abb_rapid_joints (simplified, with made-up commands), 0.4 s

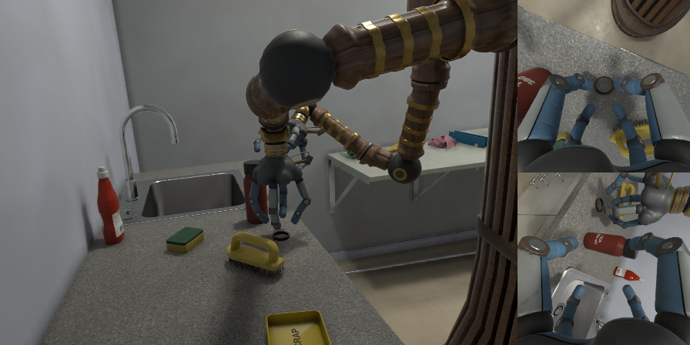R joints 89 13 -55 120 75 -106 -11, 554 -324 161, 43 73 -53, 80 -3 60, 127, tips 0 -74 179, 73 0 179, 0 73 179, -73 0 179. L joints 17 82 -107 105 -103 76 -101, 556 -70 59, 0 0 -100, -98 20 0, 60, tips 0 40 179, 39 0 179, 0 -40 179, -39 0 179. Torso joints 458. Camera 555 894 453, 5 -96 -26, -100 -3 -7
T_ROB_R: MoveAbsJ [88.8,12.9,-54.9,120.3,75.1,-105.8,-11.0], v10, fine, tool0;
T_ROB_R: g_MoveTo 127.4;
T_ROB_R: Set_thumb [0.0,-73.8,178.7];
T_ROB_R: Set_index [73.3,0.1,178.6];
T_ROB_R: Set_middle [0.1,73.3,178.8];
T_ROB_R: Set_ring [-73.1,-0.2,178.9];
T_ROB_L: MoveAbsJ [16.9,81.8,-106.6,104.6,-102.8,76.1,-101.2], v10, fine, tool0;
T_ROB_L: g_MoveTo 59.6;
T_ROB_L: Set_thumb [0.0,39.7,178.8];
T_ROB_L: Set_index [39.3,-0.1,178.7];
T_ROB_L: Set_middle [-0.5,-39.5,179.1];
T_ROB_L: Set_ring [-39.1,-0.2,179.0];
Set_torso [458.1];

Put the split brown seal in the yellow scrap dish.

T_ROB_R: Set_thumb [0.0,-73.2,178.7];
T_ROB_R: Set_index [73.7,0.2,178.6];
T_ROB_R: Set_middle [0.4,73.3,178.6];
T_ROB_R: Set_ring [-74.1,-0.4,178.7];
T_ROB_L: MoveAbsJ [16.6,80.1,-108.5,103.0,-104.6,74.4,-101.6], v80, fine, tool0;
T_ROB_L: g_MoveTo 59.1;
T_ROB_L: Set_thumb [0.0,39.3,178.9];
T_ROB_L: Set_index [40.2,-0.1,179.3];
T_ROB_L: Set_middle [-0.5,-39.9,179.2];
T_ROB_L: Set_ring [-39.2,-0.2,178.6];
